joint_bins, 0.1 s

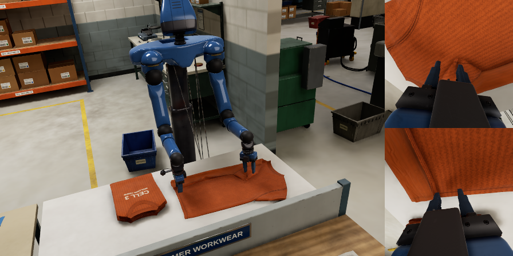R joints 4 22 71 0 -100 -90, 538 -250 845, -14 0 -99, 99 -6 -14, 43. L joints -4 27 70 -1 -91 -45, 625 181 889, 12 1 -99, -75 -65 -10, 41. Torso joints 747. Base. Camera 2067 -625 2022, -85 27 -45, 34 94 -8

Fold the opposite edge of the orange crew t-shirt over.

128 128 133 129 129 128 124 129 128 133 128 126 122 111 128 128 128 128
